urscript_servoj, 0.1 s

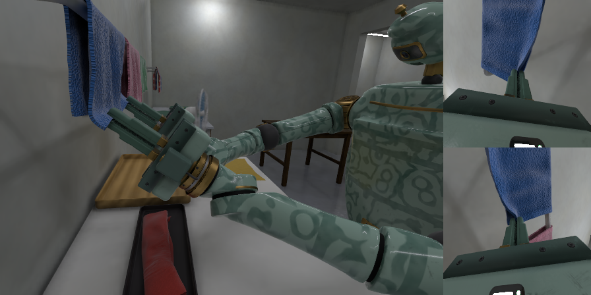R joints 80 8 -73 57 -53 -60 45, 765 -53 338, 82 7 57, -58 1 82, 3. L joints 73 15 -61 65 -63 -50 40, 762 114 332, 82 -7 56, 57 1 -82, 3. Torso joints 297. Base. Camera 694 453 386, -23 -94 -26, -97 22 6
servoj([1.4008, 0.1348, -1.2758, 0.9890, -0.9305, -1.0407, 0.7811]) # right
rq_move(249) # right
servoj([1.2682, 0.2667, -1.0589, 1.1407, -1.0994, -0.8759, 0.6959]) # left
rq_move(248) # left
set_torso([0.297])
set_base([0.000, 0.000, 0.0000])

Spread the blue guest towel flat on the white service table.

servoj([1.4013, 0.1320, -1.2770, 0.9816, -0.9335, -1.0395, 0.7863]) # right
rq_move(244) # right
servoj([1.2669, 0.2663, -1.0590, 1.1407, -1.0998, -0.8765, 0.6962]) # left
rq_move(244) # left
